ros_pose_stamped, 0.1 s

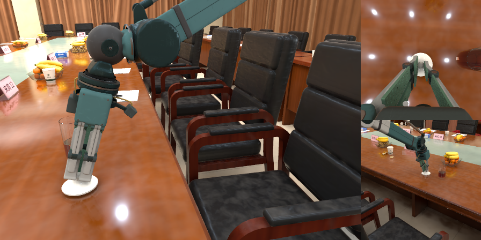R 224 -1220 833, 1 -33 -94, -100 -3 0, 19. Camera 825 -1094 1172, -91 20 -36, 22 98 -2
pose: {position: {x: 0.2242, y: -1.2198, z: 0.8329}, orientation: {x: 0.707, y: -0.687, z: 0.120, w: 0.117}}
gripper: {position: 0.0188}

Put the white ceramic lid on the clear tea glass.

pose: {position: {x: 0.2242, y: -1.2198, z: 0.8409}, orientation: {x: 0.707, y: -0.687, z: 0.120, w: 0.117}}
gripper: {position: 0.0000}
